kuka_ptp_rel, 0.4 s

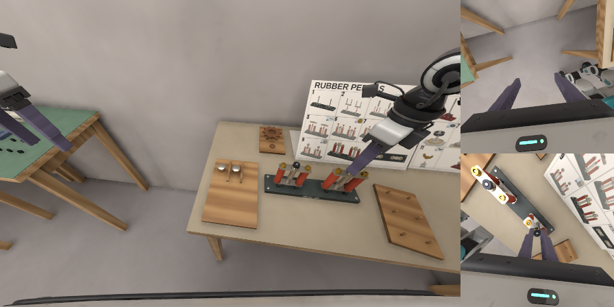R joints 89 73 -79 111 -87 99 -171, 404 -363 144, 0 0 -100, 49 -87 0, 19. L joints -33 115 39 91 110 -93 3, 434 453 229, 0 0 -100, -22 -98 0, 92. Torso joints 380. Base. Head -1 48. Camera 148 -1 497, 67 -1 -75, -2 -100 0

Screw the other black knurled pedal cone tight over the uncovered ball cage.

R: PTP_REL {A1 -0.48, A2 0.10, A3 0.32, A4 -0.14, A5 -0.06, A6 -0.08, A7 11.72}
R: GRIP(0.2)
L: PTP_REL {A1 -0.06, A2 0.09, A3 0.01, A4 -0.03, A5 0.04, A6 0.03, A7 0.03}
